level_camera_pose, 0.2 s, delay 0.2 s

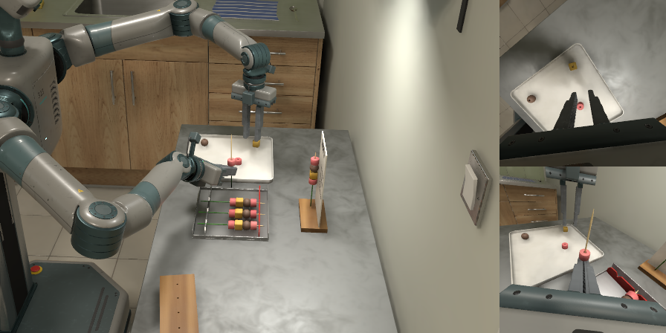R -25 945 1548, 56 44 71, 79 0 -62, 2. L 35 923 1726, 0 100 0, 89 0 -46, 28. Base. Camera 1005, 2 51 86, 100 -3 0
R494736637556544571579500438002 L509731681500600500589500454028 B500500500

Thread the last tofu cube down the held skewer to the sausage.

R494736637555544571579500438000 L513736699500600500593500463028
